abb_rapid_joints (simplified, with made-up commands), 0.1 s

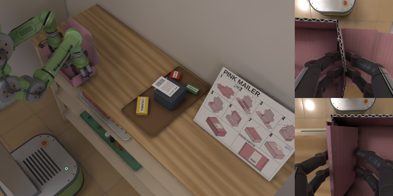R joints -17 -14 39 79 132 131 59, 435 -92 897, 0 0 -100, -1 100 0, 41, tips 18 -28 147, 18 28 146, -18 28 147, -18 -28 146. L joints -12 -10 28 86 133 131 54, 435 124 883, 0 0 -100, 0 100 0, 0, tips 19 7 146, 18 -6 146, -18 -7 146, -18 7 146. Torso joints 823. Base. Camera -74 -1092 2110, 42 43 -80, 71 -70 0
T_ROB_R: MoveAbsJ [-16.8,-13.7,39.0,78.7,132.2,131.0,58.7], v10, fine, tool0;
T_ROB_R: g_MoveTo 40.7;
T_ROB_R: Set_thumb [18.4,-28.5,146.8];
T_ROB_R: Set_index [18.4,28.3,146.0];
T_ROB_R: Set_middle [-18.4,28.4,146.8];
T_ROB_R: Set_ring [-18.4,-27.6,146.2];
T_ROB_L: MoveAbsJ [-11.6,-10.3,28.3,86.2,132.5,131.0,53.9], v10, fine, tool0;
T_ROB_L: g_MoveTo 0.0;
T_ROB_L: Set_thumb [18.5,7.0,145.9];
T_ROB_L: Set_index [18.4,-6.2,145.9];
T_ROB_L: Set_middle [-18.4,-6.9,146.0];
T_ROB_L: Set_ring [-18.4,6.5,146.4];
Set_torso [823.2];
Set_base [0.0,0.0,0.0];

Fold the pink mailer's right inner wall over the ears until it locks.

T_ROB_R: MoveAbsJ [-16.7,-13.5,38.9,78.6,132.2,131.0,58.6], v10, fine, tool0;
T_ROB_R: Set_thumb [18.4,-27.7,146.3];
T_ROB_R: Set_index [18.4,28.4,146.5];
T_ROB_R: Set_middle [-18.4,27.9,146.7];
T_ROB_R: Set_ring [-18.4,-27.9,146.7];
T_ROB_L: MoveAbsJ [-11.6,-10.0,27.8,85.8,132.9,130.5,54.4], v20, fine, tool0;
T_ROB_L: Set_thumb [18.6,-7.2,138.4];
T_ROB_L: Set_index [18.4,14.6,134.2];
T_ROB_L: Set_middle [-18.4,15.2,134.2];
T_ROB_L: Set_ring [-18.4,-17.1,133.4];
Set_base [0.0,-0.1,0.0];
